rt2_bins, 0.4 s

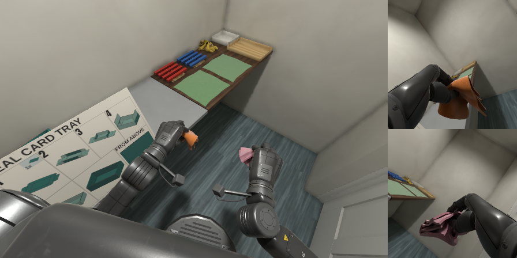R 368 -123 963, 74 -10 -67, 66 -9 75, 2, tips 12 40 123, 27 54 126, 3 59 127, -13 52 122, -27 51 109. L 389 137 963, 69 -16 -70, -69 15 -71, 3, tips 18 -36 125, 21 -55 127, 3 -53 126, -12 -47 121, -28 -49 110. Base. Head 14 52. Camera 66 18 1431, 59 15 -79, 24 -97 0

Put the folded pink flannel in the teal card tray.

0 128 128 128 128 128 128 255 128 128 128 128 128 128 128 128 128 128 128 128 128 128 128 128 128 128 128 128 128 255 128 128 128 128 128 128 128 128 128 128 128 128 128 128 128 36 173 128 128 128
